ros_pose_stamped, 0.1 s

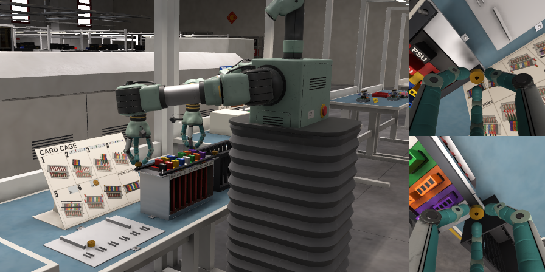R 529 -139 212, 1 0 -100, 45 -89 0, 30, tips 0 -23 146, 20 11 147, -20 11 146. L 531 197 212, 0 1 -100, 12 99 1, 29, tips 0 23 147, 20 -11 147, -20 -11 147. Base. Camera -562 1376 627, 55 -81 -20, -83 -56 2
right_pose: {position: {x: 0.5288, y: -0.1388, z: 0.2122}, orientation: {x: 0.973, y: 0.232, z: 0.002, w: 0.001}}
right_gripper: {position: 0.0297}
right_thumb: {thumb_x: 0.0000, thumb_y: -0.0227, thumb_z: 0.1464}
right_index: {index_x: 0.0197, index_y: 0.0115, index_z: 0.1466}
right_middle: {middle_x: -0.0200, middle_y: 0.0114, middle_z: 0.1463}
left_pose: {position: {x: 0.5310, y: 0.1972, z: 0.2117}, orientation: {x: -0.062, y: -0.998, z: -0.003, w: 0.001}}
left_gripper: {position: 0.0294}
left_thumb: {thumb_x: 0.0000, thumb_y: 0.0226, thumb_z: 0.1468}
left_index: {index_x: 0.0198, index_y: -0.0112, index_z: 0.1466}
left_middle: {middle_x: -0.0197, middle_y: -0.0113, middle_z: 0.1466}
base: {forward: 0.0000, left: 0.0000, turn_left: 0.000}

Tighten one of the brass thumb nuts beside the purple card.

right_pose: {position: {x: 0.5290, y: -0.1388, z: 0.2122}, orientation: {x: 0.869, y: 0.495, z: 0.002, w: 0.000}}
right_thumb: {thumb_x: 0.0000, thumb_y: -0.0228, thumb_z: 0.1464}
right_index: {index_x: 0.0190, index_y: 0.0118, index_z: 0.1461}
right_middle: {middle_x: -0.0202, middle_y: 0.0114, middle_z: 0.1462}
left_pose: {position: {x: 0.5311, y: 0.1975, z: 0.2093}, orientation: {x: 0.229, y: -0.974, z: -0.006, w: 0.000}}
left_thumb: {thumb_x: 0.0000, thumb_y: 0.0222, thumb_z: 0.1465}
left_index: {index_x: 0.0194, index_y: -0.0116, index_z: 0.1465}
left_middle: {middle_x: -0.0196, middle_y: -0.0111, middle_z: 0.1465}
base: {forward: -0.0002, left: -0.0002, turn_left: 0.000}
